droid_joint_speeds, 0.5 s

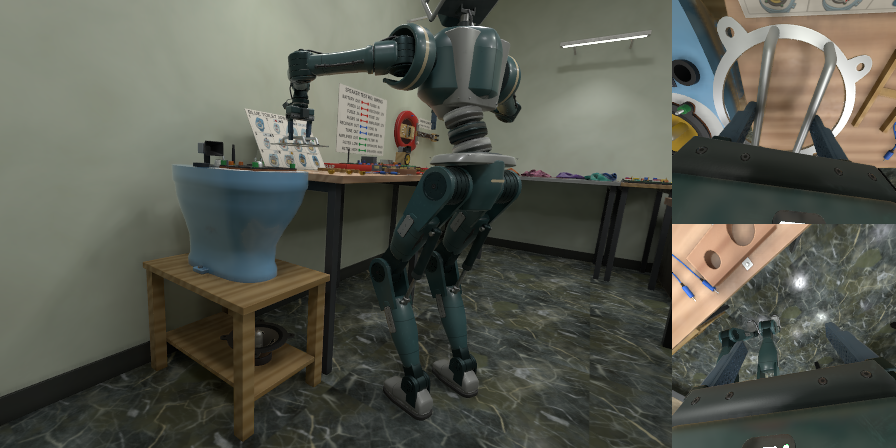R joints 58 66 -38 126 93 -115 55, 347 -297 1023, -1 0 -100, 0 -100 0, 110. L joints 80 52 -79 81 84 -92 35, 527 341 936, 0 0 -100, 12 -99 0, 73. Torso joints 391. Base. Camera -795 940 846, 84 -51 -18, -51 -86 5

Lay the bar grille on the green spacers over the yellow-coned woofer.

[0.00, 0.00, 0.00, 0.00, 0.00, 0.00, 0.00, 0.00, -0.04, 0.49, 0.06, 0.35, 0.07, -0.02, -0.81, 0.47, 0.000, 0.000, 0.000, 0.000]
